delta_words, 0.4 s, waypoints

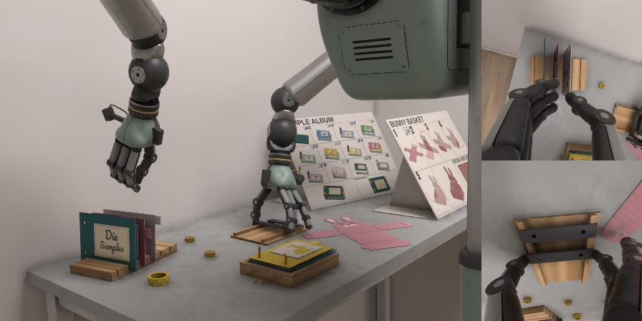R 70 349 1313, -13 97 -18, 73 -3 -69, 99, tips 0 -62 146, 23 92 137, 0 55 149, -23 70 147. L -232 183 1087, -25 92 29, 54 -11 83, 10, tips 0 15 145, 23 -12 146, 0 -13 146, -23 -13 146. Base. Camera 376, -1 14 99, 100 4 0

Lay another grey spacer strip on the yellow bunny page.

R up 42 near 7 close 15t500502500i500500500m500495501r500500500 L right 0 close 1t500500500i500501499m500501500r500500500 B500500500
